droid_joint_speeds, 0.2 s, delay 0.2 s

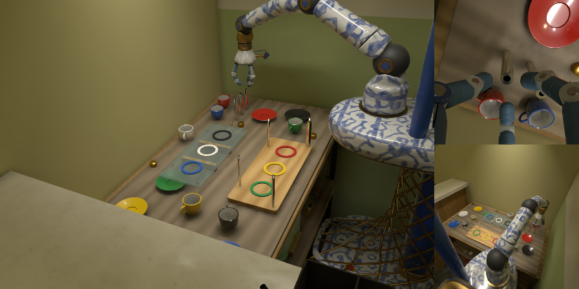R joints 11 54 -4 65 4 61 -101, 641 -134 153, 0 0 -100, 7 100 0, 35, tips 0 -26 147, 22 13 147, -22 13 147. Torso joints 576. Base. Camera -20 1330 839, 42 -74 -53, -89 -45 -7

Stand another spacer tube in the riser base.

[0.01, 0.17, 0.02, 0.02, 0.00, -0.20, 0.00, 0.76, 0.000, 0.010, 0.000, -0.008, -0.005, 0.000, 0.000, 0.000, 0.000, 0.000, 0.000, 0.000, 0.00]
